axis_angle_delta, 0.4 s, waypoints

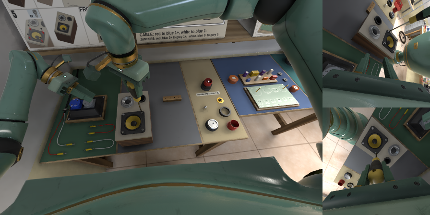R 386 62 281, 0 0 -100, 61 79 1, 31. L 445 267 186, -25 -70 -67, -83 -20 52, 40. Base. Head -5 59. Camera 126 -5 596, 51 -4 -86, -9 -100 0

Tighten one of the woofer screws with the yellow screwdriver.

right position: 0.0 -0.1 -0.5; rotation: 0.00 0.00 1.00 8.6; gripper: 0.1
left position: 0.0 0.0 0.0
base: 0.0 0.0 0.0
